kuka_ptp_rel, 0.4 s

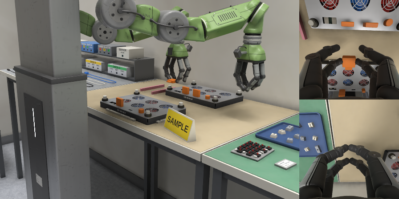R joints 22 -25 87 42 48 -133 -64, 453 -350 131, 0 0 -100, 0 100 0, 0, tips 18 -8 146, 18 5 146, -18 7 146, -18 -6 146. L joints -28 -14 69 52 130 135 -113, 454 -2 107, 1 0 -100, -1 -100 0, 42, tips 19 29 147, 18 -29 147, -18 -22 146, -18 22 147. Torso joints 751. Base. Camera -545 -956 382, 64 72 -26, 75 -66 1

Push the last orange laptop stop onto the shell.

R: PTP_REL {A1 0.38, A2 -1.98, A3 1.18, A4 1.32, A5 0.35, A6 -0.31, A7 -0.13}
L: PTP_REL {A1 -0.53, A2 -1.53, A3 1.13, A4 0.97, A5 -0.67, A6 0.59, A7 -0.13}
L: GRIP(41.7)
SET_base({forward -20.9, left 0.0, turn_left 0.01})
